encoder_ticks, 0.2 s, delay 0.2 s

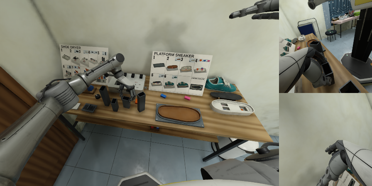R joints 10 83 50 132 -125 96 -58, 474 -456 564, 93 22 -30, 24 -97 4, 104, tips 9 -10 133, 25 112 135, 7 113 135, -11 113 131. L joints 73 14 -58 55 109 -96 -60, 597 -39 92, -33 19 -93, 52 86 0, 40, tips 14 -22 134, 26 -78 136, 7 -78 135, -11 -47 60. Torso joints 712. Base. Camera 133 -21 631, 67 -15 -73, -23 -97 0
2159,2990,2618,3555,627,3144,1391,104,9,-10,133,25,112,135,7,113,135,-11,113,131,2873,2203,1383,2675,3293,961,1362,40,14,-22,134,26,-78,136,7,-78,135,-11,-47,60,712,0,0,2048

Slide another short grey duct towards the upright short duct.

2159,2989,2619,3556,627,3144,1391,104,9,-10,133,25,112,135,7,113,135,-11,113,131,2872,2199,1363,2662,3298,977,1345,25,15,-37,131,25,-71,134,7,-70,133,-11,-46,60,712,0,0,2048
